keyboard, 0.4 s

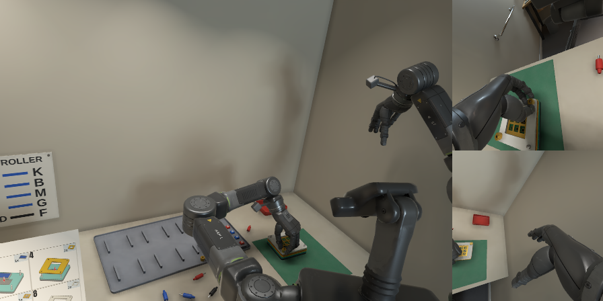R 499 305 945, 0 100 0, 14 0 99, 96, tips 15 -12 123, 21 106 124, 4 106 125, -13 107 122, -28 104 102. L 282 750 932, 2 100 -1, -80 2 60, 8, tips 15 -36 124, 25 -63 126, 6 -55 123, -10 -43 56, -22 -42 51. Base. Camera 1599, 4 39 92, 99 -10 0

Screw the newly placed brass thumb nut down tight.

L> z14 thumb 1 5 1 index -1 -4 -1 middle 1 -10 2 ring 0 2 7 little 1 2 7
